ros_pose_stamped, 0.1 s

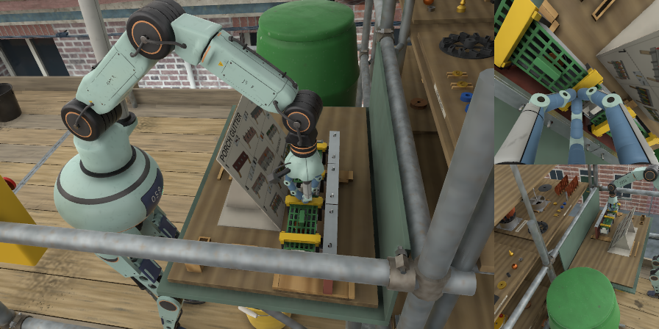R 570 -102 185, 1 0 -100, -25 97 -1, 4, tips 0 -9 146, 9 5 146, -9 5 146. Base. Camera 620 -771 879, -21 73 -65, 98 18 -11
pose: {position: {x: 0.5697, y: -0.1017, z: 0.1851}, orientation: {x: -0.125, y: 0.992, z: -0.002, w: 0.004}}
gripper: {position: 0.0037}
thumb: {thumb_x: 0.0000, thumb_y: -0.0094, thumb_z: 0.1457}
index: {index_x: 0.0088, index_y: 0.0049, index_z: 0.1460}
middle: {middle_x: -0.0086, middle_y: 0.0053, middle_z: 0.1457}
base: {forward: 0.0000, left: 0.0000, turn_left: 0.000}

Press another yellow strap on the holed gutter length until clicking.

pose: {position: {x: 0.5696, y: -0.0953, z: 0.1881}, orientation: {x: -0.125, y: 0.992, z: 0.001, w: -0.003}}
gripper: {position: 0.0035}
thumb: {thumb_x: 0.0000, thumb_y: -0.0104, thumb_z: 0.1466}
index: {index_x: 0.0081, index_y: 0.0040, index_z: 0.1468}
middle: {middle_x: -0.0087, middle_y: 0.0048, middle_z: 0.1467}
